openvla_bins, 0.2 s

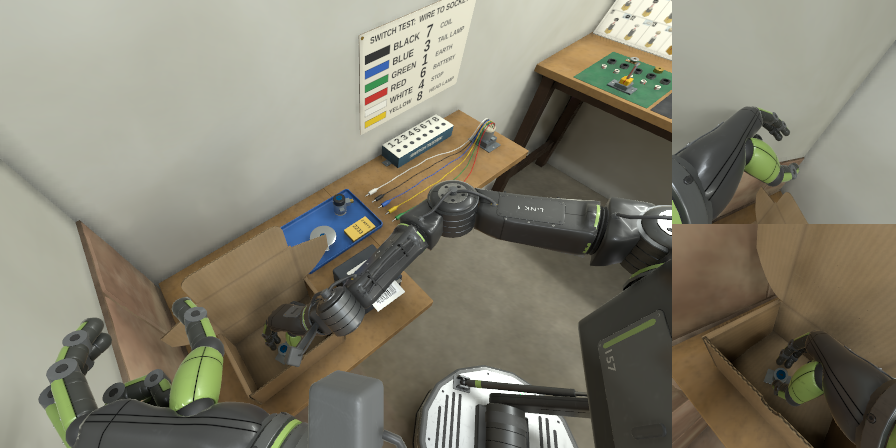R -113 264 708, -13 79 60, -83 -42 37, 25, tips 15 28 123, 24 66 125, 6 70 125, -10 42 56, -22 41 51. L -153 80 260, -47 -50 73, 88 -25 40, 46, tips 15 -16 124, 24 -77 125, 6 -77 125, -10 -40 66, -21 -39 60. Base. Camera 758, -7 -59 -81

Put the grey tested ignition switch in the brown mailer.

127 108 102 128 128 128 71 128 127 128 128 129 128 128 127 128 128 128 131 128 128 130 128 128 128 128 128 128 122 128 128 128 128 128 128 128 128 128 128 128 128 128 128 128 128 128 128
